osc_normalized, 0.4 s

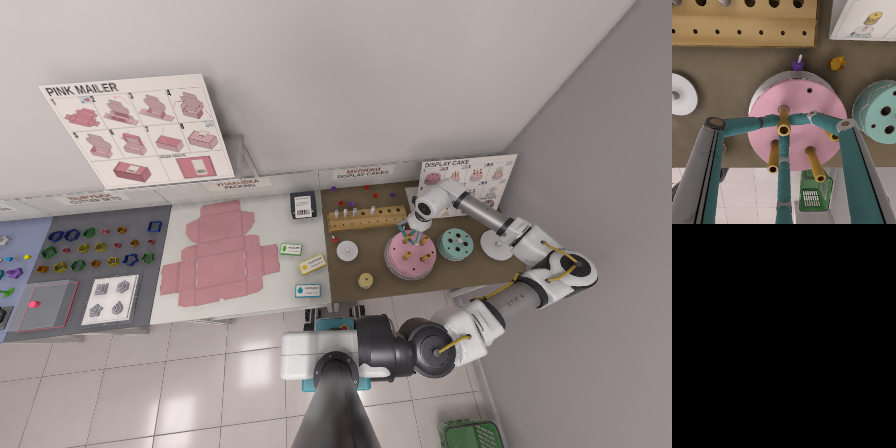R 423 -319 148, 1 -1 -100, -41 -91 1, 11, tips 0 -12 197, 10 6 198, -10 6 197. Base. Camera 45 -10 1109, 42 -1 -91, -3 -100 0

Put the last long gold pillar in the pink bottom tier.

[0.001, 0.001, -0.062, 0.000, 0.000, 0.000, 0.65, 0.000, 0.000, 0.000, 0.000, 0.000, 0.000, 0.000, 0.000, 0.000, 0.000, 0.000, 0.000]
